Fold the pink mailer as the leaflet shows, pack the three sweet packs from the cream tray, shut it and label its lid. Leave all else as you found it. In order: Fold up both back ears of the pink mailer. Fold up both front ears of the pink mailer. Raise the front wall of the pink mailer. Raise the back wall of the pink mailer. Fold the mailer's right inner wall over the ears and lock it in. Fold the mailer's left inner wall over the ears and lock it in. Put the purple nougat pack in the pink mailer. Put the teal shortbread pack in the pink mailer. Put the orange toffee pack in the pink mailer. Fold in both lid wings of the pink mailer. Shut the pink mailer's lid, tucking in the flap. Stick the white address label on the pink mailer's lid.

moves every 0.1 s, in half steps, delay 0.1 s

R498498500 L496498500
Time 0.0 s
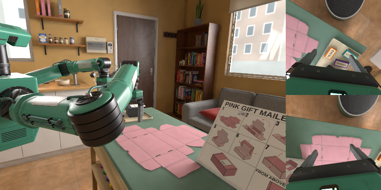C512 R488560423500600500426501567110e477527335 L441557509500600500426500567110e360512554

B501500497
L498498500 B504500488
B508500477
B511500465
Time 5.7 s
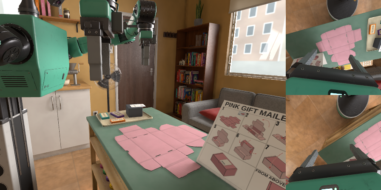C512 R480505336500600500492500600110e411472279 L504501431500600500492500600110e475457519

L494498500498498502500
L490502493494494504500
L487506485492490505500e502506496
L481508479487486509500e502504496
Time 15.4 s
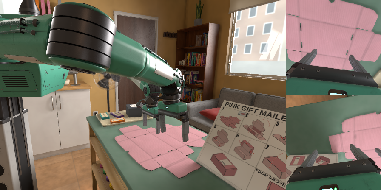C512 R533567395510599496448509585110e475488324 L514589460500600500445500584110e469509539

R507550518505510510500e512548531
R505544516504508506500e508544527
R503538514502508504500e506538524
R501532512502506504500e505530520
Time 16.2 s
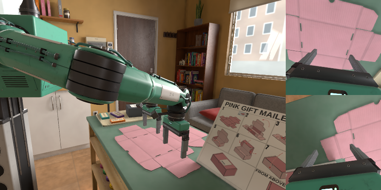C512 R535584401500600500457500590110e478504333 L514589460500600500445500584110e469509539

hold
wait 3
R498496502
R496494502
hold
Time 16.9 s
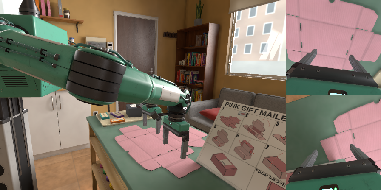C512 R535584401500600500458500591110e478504333 L514589460500600500446500584110e469509539

hold
R498498500
hold
L498508502
L498532502
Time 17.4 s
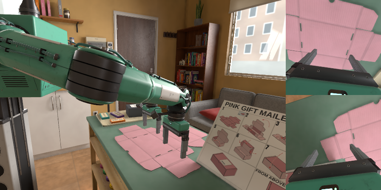C512 R535584400500600500458500591110e478504332 L514589460500600500446500584110e469509539

L498556500
L496568500
L498564502
L498550502
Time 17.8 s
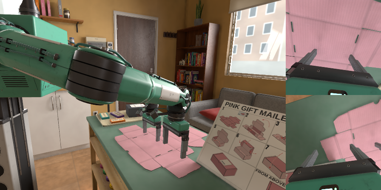C512 R535584400500600500458500591110e478504332 L514602460500600500446500584110e468515536

L498532502
L498524502
L494524502
L486524499500506500500
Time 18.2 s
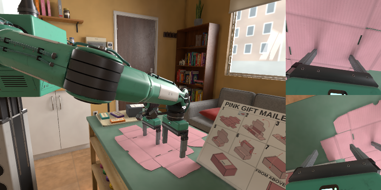C512 R534583400500600500458500591110e478504333 L514605460500600500445500584110e467519535

R506500504500500500470 L478524497500510500500
R511502513 L470524494500514502500
R519504521500500500460 L464524494500516502500
R524506528500500500460 L462524494500516502500
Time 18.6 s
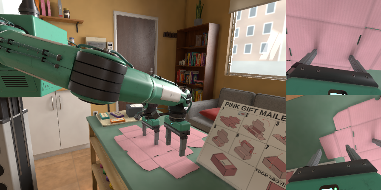C512 R537585402500600500458500591072e479504334 L512604459501600500451500587110e467518535

R528508530500500498460 L468524496498514502500e498508498
R528508530500498498460 L474526496
R528508530500500500475 L482508503500502502473
R528508530500500500500 L483468517
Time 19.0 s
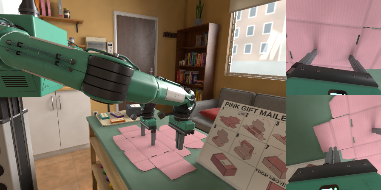C512 R543587408500600500457500590000e482506343 L509604459501600500457500590110e468517536

R526508528 L491434546498502502460
R521504523 L499434584498502500460e477456577
R513502519 L498460616500500500460e464462586
L500474626500500502460e454474585
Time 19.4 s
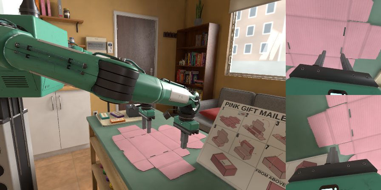C512 R549589414500600500457500590000e484508352 L508594472501600500458500591040e464511547

L502476624500500502469e451474581
L500478616e451474571
L500482592
L499490546
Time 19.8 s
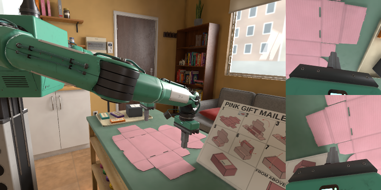C512 R550589415500600500457500590000e484509354 L509590499500600500457500590000e453505566

L499496510
hold
hold
hold
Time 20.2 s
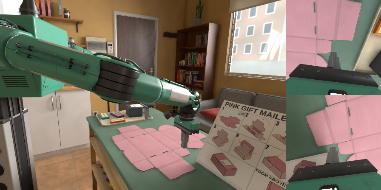C512 R550589414500600500457500590000e484509354 L509589502500600500457500590000e450504569

hold
L496500498
hold
hold
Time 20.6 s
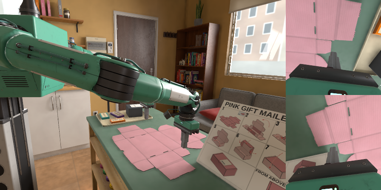C512 R550589415500600500457500590000e484509354 L509589502500600500457500590000e450504569

hold
R512512507494492496500 L496518502506500502500
R525526514490484493500 L494540504512502505500
R531538518486478493500 L494554506514502507500
R529542516484478493500 L494556504513502509500
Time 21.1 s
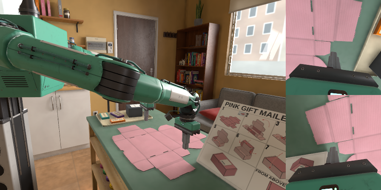C512 R552592416502600496452504588000e485510359 L508594502498600504458495591000e452506567

R517544511488484495500 L494554502512502507500
R506544504494492496500 L496546500e514518475
R500532498 L496532500e509514483
R498520500500498498500 L498524500
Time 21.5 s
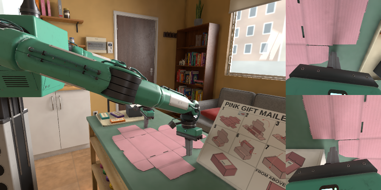C512 R557602419507599488442513581000e485515371 L507605503493599512460486590000e456511561

R500512500 L498526500
hold
R502506500
hold
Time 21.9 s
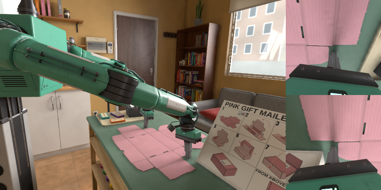C512 R557604419508599488442514580000e485517373 L507605503494599512459487590000e456511560

hold
R500504506 L500520494
R495504510 L503514488
R493502516 L507508482
R491500519e503494512 L509502479
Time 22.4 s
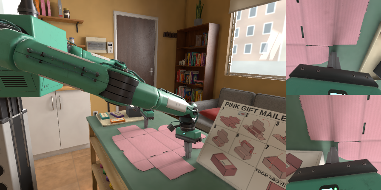C512 R557604419508599488442514580000e485517373 L507605503493599513459486590000e456511560

L507502480
R493500508
L503502488
hold
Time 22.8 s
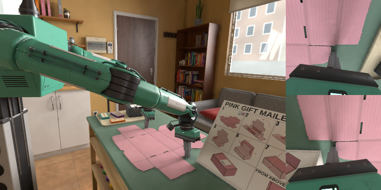C512 R556604421508599487442515580000e485515373 L508605501492599513459485590000e457511558

L503500488498502496500
R496498504509498489500 L503498492505504484500
R496496504518496475500 L500494494512506473500
R496492502520494469500 L500490494516506469500
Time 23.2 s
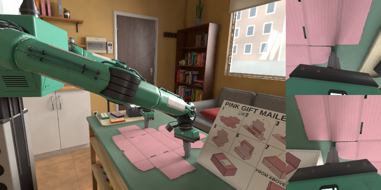C512 R557604421514599491442516580000e485515370 L509605501500598517459484590000e457511559

R494490504520496471500 L501488492512504469500
R490486507525508488500 L501484490498492472500
R487482511528518506500 L501480488481482477500e480498525
R487480515529522518500 L503476486469480484500
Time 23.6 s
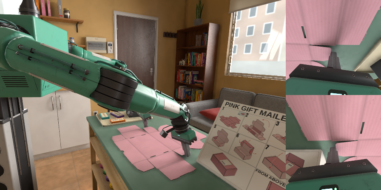C512 R556602420528596505447511584000e483514355 L508603501519596522454489588000e456510561

R487478517529518524500 L505474486463482488500
R485478519524508530500 L507476482462492494500
R482478525520496531500 L509478479466504500500
R480480531516488529500 L514478473468512502500
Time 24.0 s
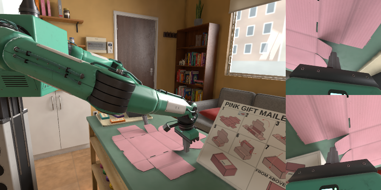C512 R555597422512597520456487589000e482516352 L509598499524597500445513583000e448510569

R478484537512484529500 L518480467468514504500
R473490544510486531500 L523486461470512506500
R475488540510492529500 L523488461472508506500e507506492
R473490540507496516500e507500547 L521490459482504503500e517504481
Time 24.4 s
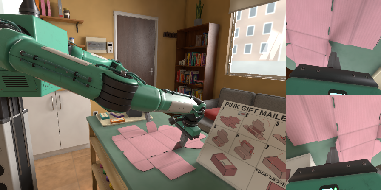C512 R551594430488595528452470583000e483517362 L514595492518595476452530583000e446510572

R471496540 L521494457494502500500
R471504540 L523506453
R471516540 L523518453
R476526536494500498500 L518528463506500502500
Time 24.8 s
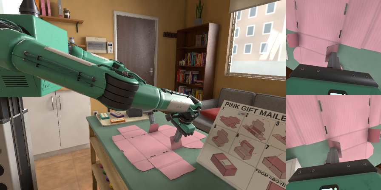C512 R545594439484594530453466581000e484518367 L519595482517594471453534581000e451511566

R482532529486500493500 L514534471514500507500
R487534517479500487500 L509536481521500511500
R491532509477500484500 L505532488523500514500
R496520502483500489500 L502518494517500509500
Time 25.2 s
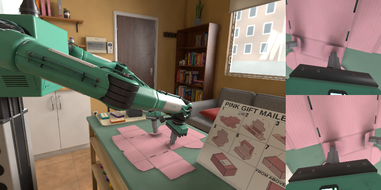C512 R542602445490598518451479585000e484519373 L522603477510598482451521585000e458515555

R496506500 L498506498e515496479
R500482494504500504500 L496480502496500498500
R505450486511500509500e508480476 L491450509488500493500
R514424473506500504500 L484424525494500496500
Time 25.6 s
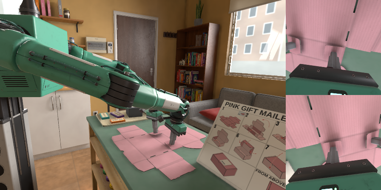C512 R543600444491598515451482585000e484518374 L522601477509599485451517585000e461513551

R511422461496500498500 L470422532502498502500
R490446433488502493500 L438446526510496507500
R470474410485506491500 L407474516515494509500e491474521
R456488399483506491500e488472407 L393488507519494511500
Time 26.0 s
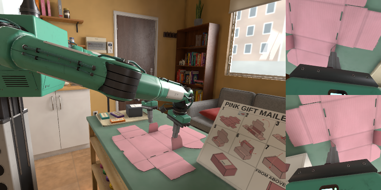C512 R542587433494599511452487587000e486510363 L512588484507599488449514585000e456506562

R452492399483506491500e484472413 L392494503519494511500
R446502404481506491500e477480418 L392502499517492511500
R440512412481506491500e476488430 L392512491517492511500
R435520416481508491500e474492436 L393520485519494511500
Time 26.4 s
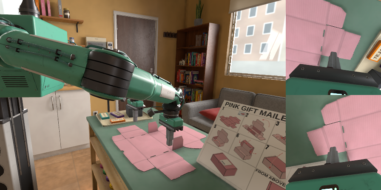C512 R531586412502600498456503590000e482504342 L489587484500600502444498583000e455503565

R433524417483508491500e472498440 L395526481517494511500
R433534421e468506442 L399534479509496509500
R438546432496500500500 L411546482
R461558457 L443560490
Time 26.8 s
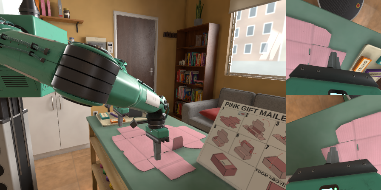C512 R517593395507599489460513591000e475503327 L466594480493599512442486580000e457508561

R483564485500500500500 L474564494500500500500
R492546503 L496544494
R491520513 L507520488
R489506517 L507504484
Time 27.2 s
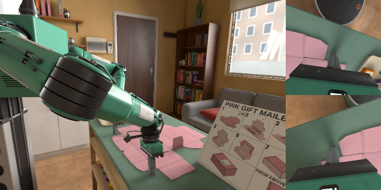C512 R513604391507599488460514591000e472509324 L462605478493599513442486580000e456516558

R487508519 L507504482
R487508519 L509504485
R487508519 L509504487
hold
